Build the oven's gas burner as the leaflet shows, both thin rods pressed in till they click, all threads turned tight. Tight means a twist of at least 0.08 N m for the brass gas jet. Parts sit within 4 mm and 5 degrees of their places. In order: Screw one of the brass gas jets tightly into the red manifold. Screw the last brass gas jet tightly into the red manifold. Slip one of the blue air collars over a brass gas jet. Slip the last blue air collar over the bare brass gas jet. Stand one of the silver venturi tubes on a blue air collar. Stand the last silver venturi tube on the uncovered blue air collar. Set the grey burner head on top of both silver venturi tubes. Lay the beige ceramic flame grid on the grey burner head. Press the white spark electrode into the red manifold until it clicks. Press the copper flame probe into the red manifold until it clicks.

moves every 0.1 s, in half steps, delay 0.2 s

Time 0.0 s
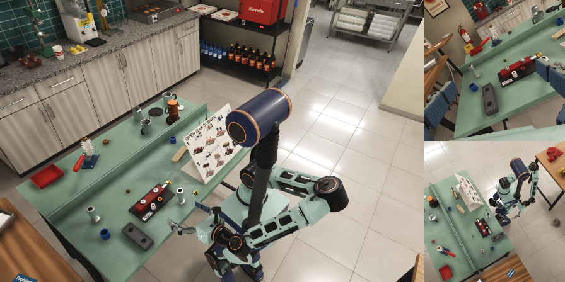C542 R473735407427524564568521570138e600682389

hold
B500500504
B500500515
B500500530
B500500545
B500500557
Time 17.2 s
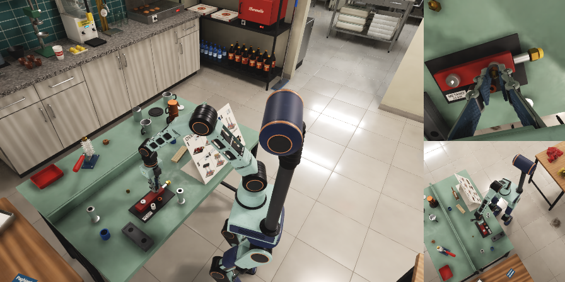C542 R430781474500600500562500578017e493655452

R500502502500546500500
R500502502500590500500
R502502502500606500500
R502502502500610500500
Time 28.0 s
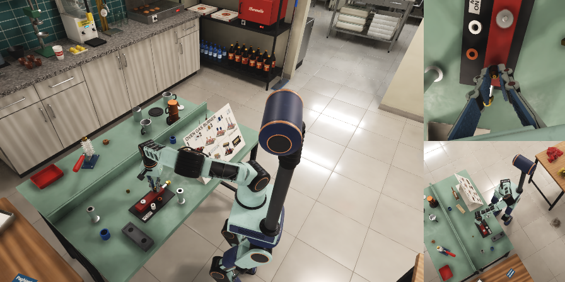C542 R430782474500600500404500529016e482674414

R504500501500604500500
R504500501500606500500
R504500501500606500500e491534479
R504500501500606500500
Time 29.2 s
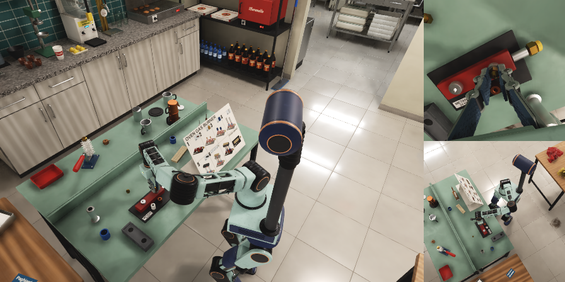C542 R430782474500600500575500566016e477693402

R504500501500500500513
hold
hold
hold
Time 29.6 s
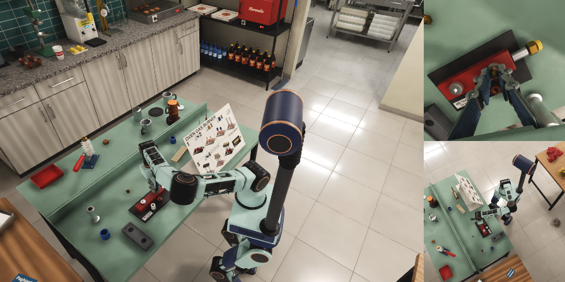C542 R430782474500600500576500565019e477693402

R500500500500476500500
R500500500500434500500
R500500500500406500500e506476511
R500500500500398500500
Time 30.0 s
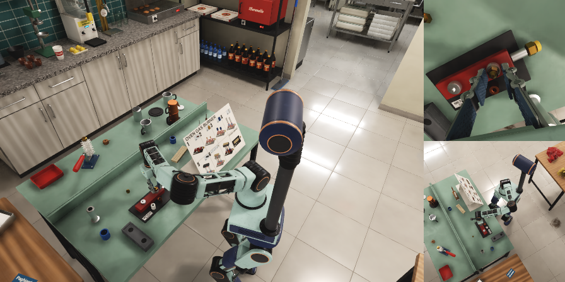C542 R430782475500600500572500570030e477692403

R500500500502396500500
R500498500500396500500e506472515
R500498500500394500500
R498500500502396500500
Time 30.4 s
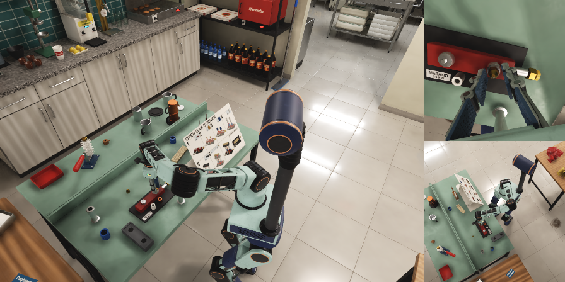C542 R430782475500600500506500600030e478686406

R500500500502396500500e509472519
R500500500500396500500
R500500500500396498500
R500498500500398500500e509470525
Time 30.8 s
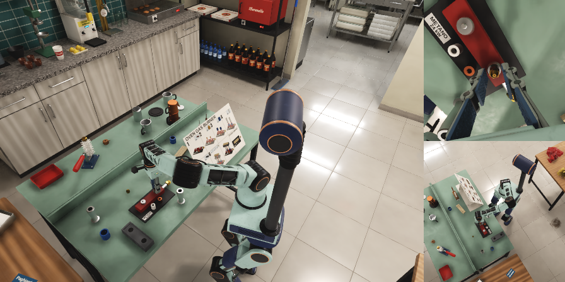C542 R430782475500600500433500575030e480680410

R500498500500398500500
R500500500502396500500
R498500500502396500500
R500500500500394500500e510474529
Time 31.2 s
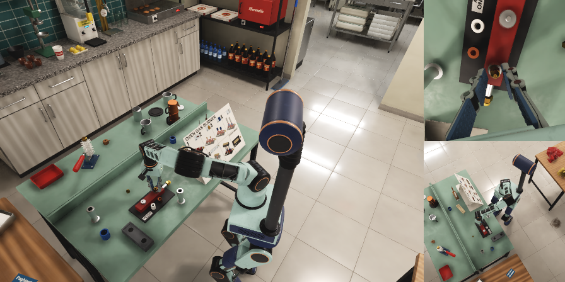C542 R430782475500600500400500506030e482673416

R500500500500396500500
R500500500500396500500
R500498500502396500500
R500498500502396500500e510482529
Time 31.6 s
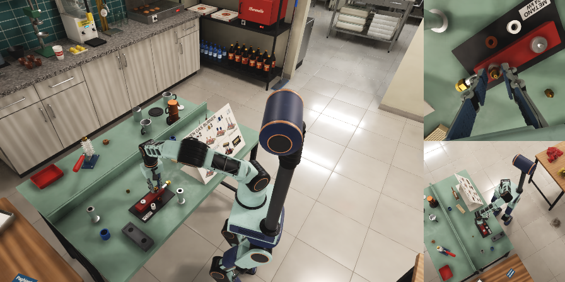C542 R430782475500600500425500434030e484667422

R500500500500396498500
R500500500500396498500
R500500500500396500500
R500500500500396500500e510484531
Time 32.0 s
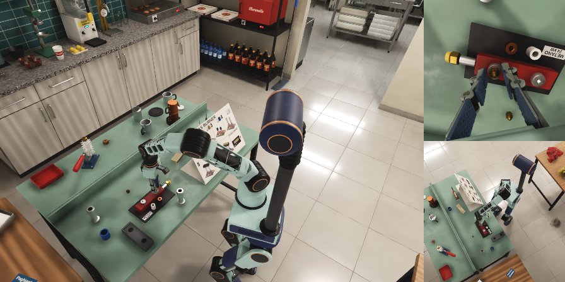C542 R430782474500600500494500400030e487662430

R500500500500396500500
R500500500500396500500
R500500500502398500500
R500500500502398500500e509490525
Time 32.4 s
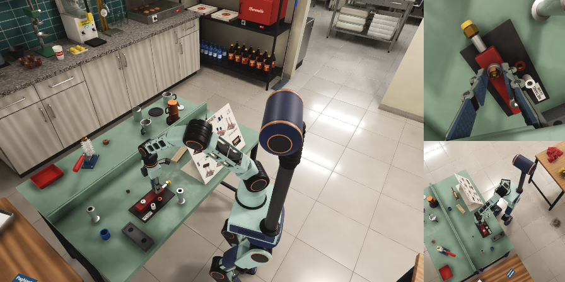C542 R430782474501600500567499426030e489659437

R500500500500398500500
R500500500500396500500
R500498502500396500500e508492529
R500498500500396500500
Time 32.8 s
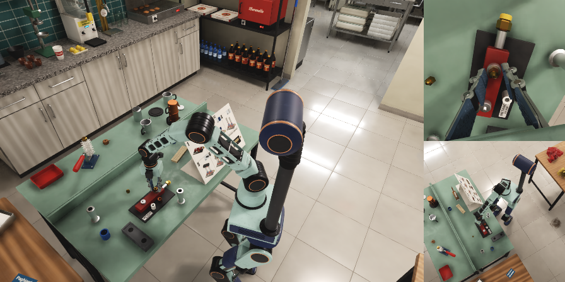C542 R430782474500600500600500494030e491656444

R500500500500420500500
R500502500500462500500
R500502498500490500500
hold
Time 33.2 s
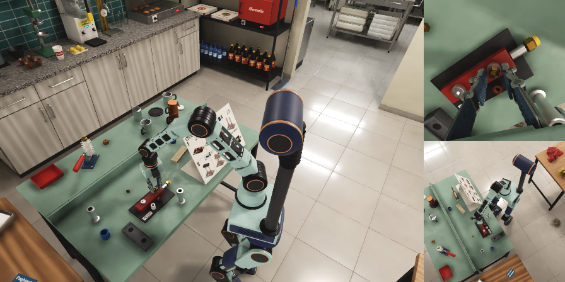C542 R430782475500600500579500561030e493655450

hold
R500500500500502500471
hold
R500500500500500500500
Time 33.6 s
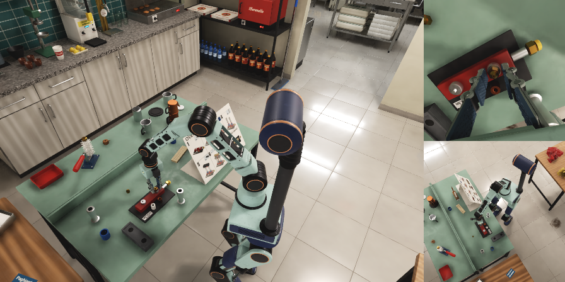C542 R430782474500600500576500565030e493655451

hold
hold
hold
R502500502500508500500
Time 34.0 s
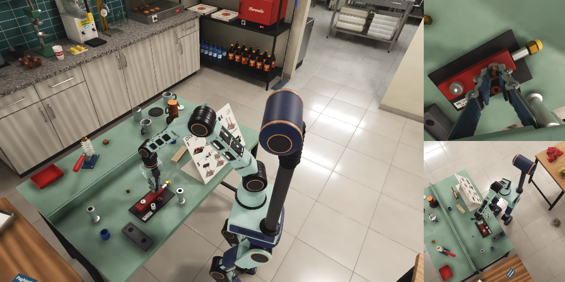C542 R430782474500600500576500565017e492655451

R502500502500546500500
R502500502500588500500e494506471
R502500502500606500500
R502500502500610500500
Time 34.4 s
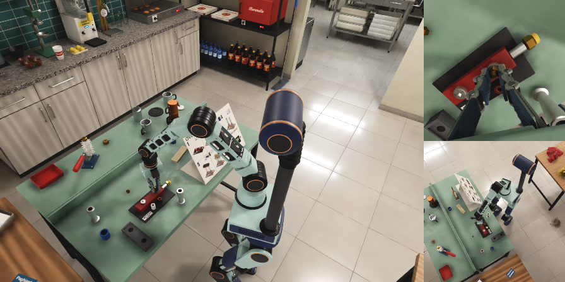C542 R430782474500600500589500545016e492655450

R502500502498612500500e491508465
R502500502498614500500
R502500502500612500500
R502500502500612500500
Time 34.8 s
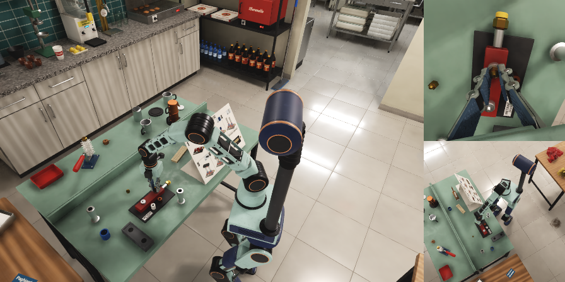C542 R430782474500600500594500466016e490657442

R502500502500612500500e489516461
R504500501500610500500
R504500501500612500500
R504500501498612500500e489520461
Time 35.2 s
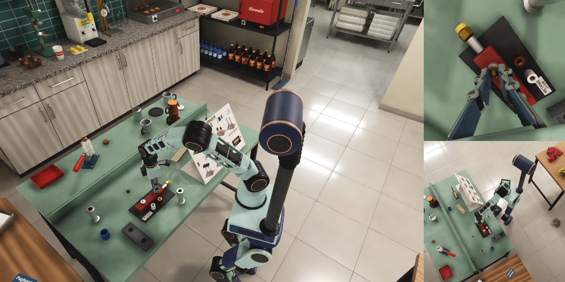C542 R430782474500600500538500407016e488659435

R504500501498612500500
R504500501500610498500
R504500501500612498500e487526461
R504500501500612500500
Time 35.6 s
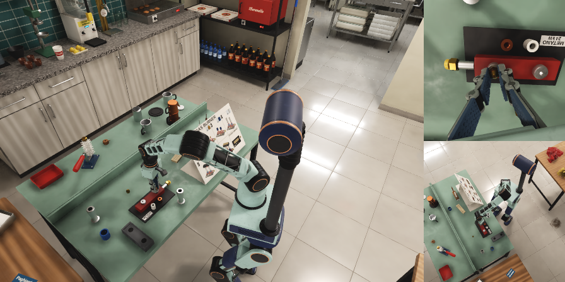C542 R430782474500600500458500409016e486664427

R504500501498612500500e487532461
R504500501498610500500
R504500499500612500500
R504500499500612500500
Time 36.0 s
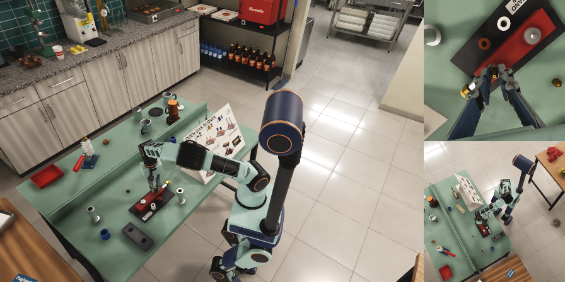C542 R430782475500600500408500460016e483669419

R504500499500612500500e488536469
R504500499500614500500
R504500499500612500500e488538471
R504500499498612500500
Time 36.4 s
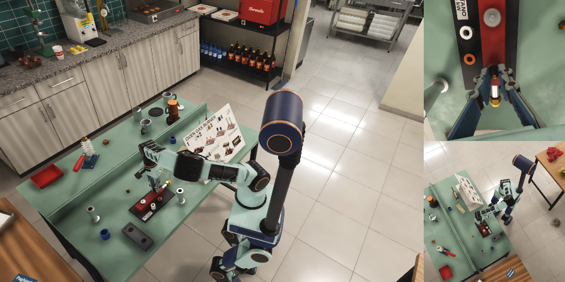C542 R430782475500600500414500550016e481676413

R504500499500612500500e491536477
R504500499500612500500
R502500502500612500500e491536479
R502500502500612500500
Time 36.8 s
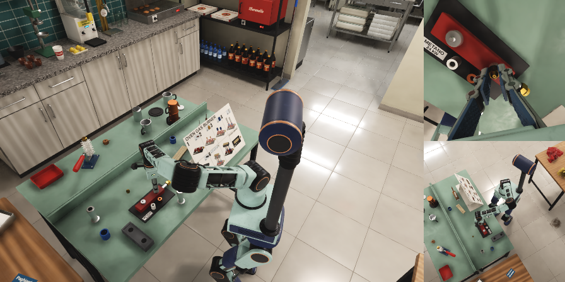C542 R430782474500600500478500598016e479683407

R504500501500612500500e492534483
R504500501500604500500
R504500501500566500500
hold
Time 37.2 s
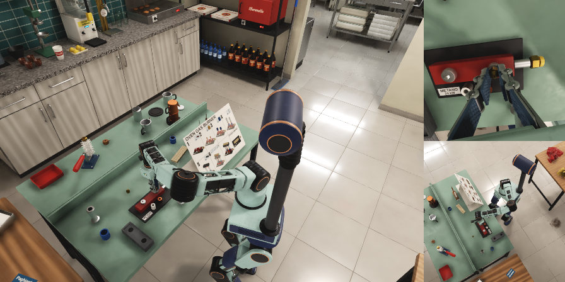C542 R430782474500600500557500582016e477690403

R502500502500508500500
hold
R502500502500504500516
hold
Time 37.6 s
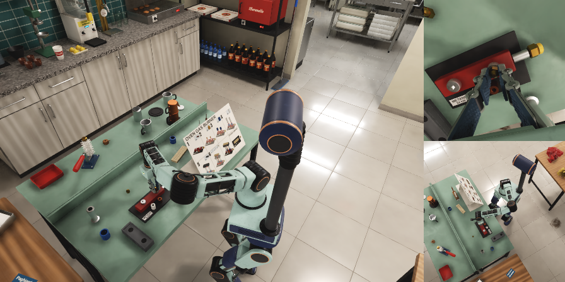C542 R430782474500600500571500571017e477692402

hold
hold
hold
hold
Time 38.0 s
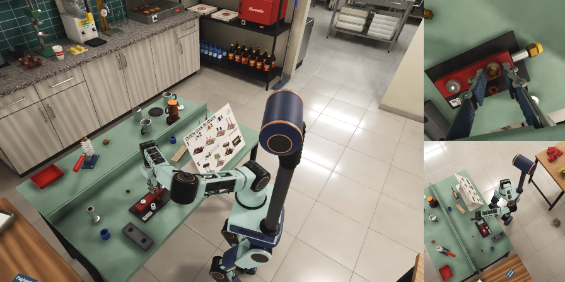C542 R430782474500600500572500570033e477692403

R500494500
R500484500
R500468500500494500500e504490501
R496458501500482498500
R482462502500452498500
